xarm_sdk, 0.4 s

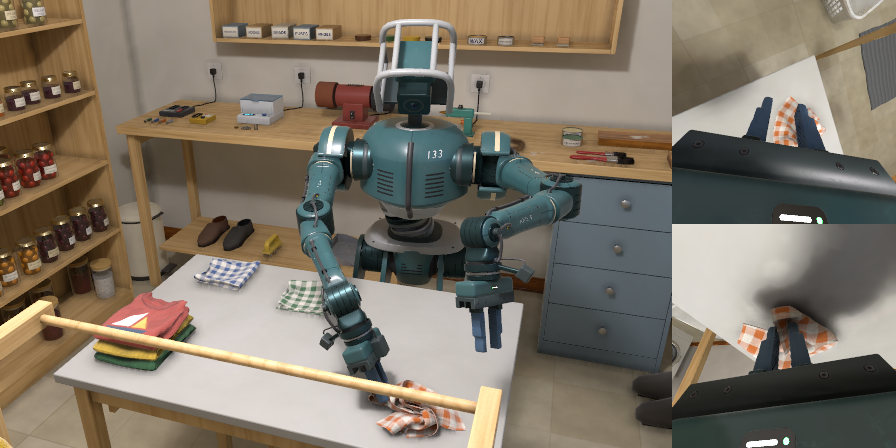R 674 11 825, 22 44 -87, -97 15 -18, 15. L 665 205 963, 39 13 -91, 71 -67 21, 31. Base. Camera 1687 145 1661, -89 -20 -41, -21 98 -2
right.set_servo_cartesian([673.6, 10.6, 825.4, -168.6, 27.4, -93.4])
right.set_gripper_position(112)
left.set_servo_cartesian([665.1, 204.9, 963.2, 167.2, -20.9, 51.1])
left.set_gripper_position(238)
base.move(0.0, 0.0, 0.0)

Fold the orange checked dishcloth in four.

right.set_servo_cartesian([668.0, 10.9, 825.7, -167.9, 27.6, -93.4])
right.set_gripper_position(39)
left.set_servo_cartesian([665.0, 204.7, 963.6, 167.0, -21.0, 51.2])
